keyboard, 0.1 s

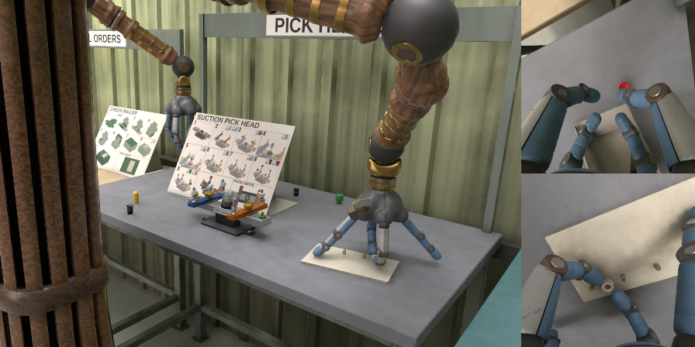R 291 497 1060, 0 100 0, 4 0 100, 26, tips 0 -23 163, 140 0 163, 0 23 163, -146 0 158. L -283 369 1779, 0 100 0, 30 0 95, 42, tips 0 31 179, 31 0 178, 0 -30 179, -30 0 179. Base. Camera 507, 1 26 96, 100 -3 0

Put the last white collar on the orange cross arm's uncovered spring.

R> x6 thumb 0 3 0 middle 0 -3 0
